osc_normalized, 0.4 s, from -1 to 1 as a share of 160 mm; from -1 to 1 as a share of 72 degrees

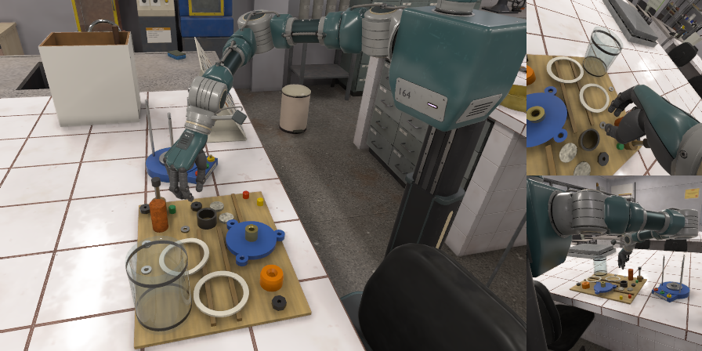R 563 -170 132, -6 6 -100, 89 45 -3, 22, tips 15 28 124, 23 65 126, 6 65 125, -10 40 66, -21 39 60. Base. Camera 785 511 644, -43 -72 -55, -87 49 4

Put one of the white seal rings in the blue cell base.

[0.110, 0.110, -0.189, 0.017, 0.000, 0.223, 0.53, 0.000, 0.000, 0.000, 0.000, 0.000, 0.000, 0.000, 0.000, 0.000, 0.000, 0.000, 0.000, 0.000, 0.000, 0.000, 0.000, 0.000, 0.000]
